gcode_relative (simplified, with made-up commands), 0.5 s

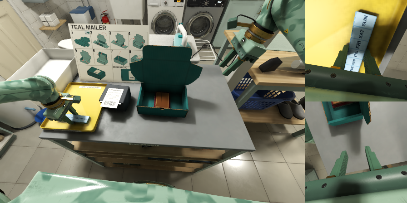R 546 -227 226, 0 26 -96, 100 2 1, 41. L 369 414 19, 1 0 -100, -100 1 -1, 35. Base. Head 6 53. Camera 132 8 526, 59 7 -80, 11 -99 0

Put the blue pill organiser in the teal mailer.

T2 G91 G1 X-0.1 Y0.1 Z37.2 A0.0 B0.0 C0.0 S29.0
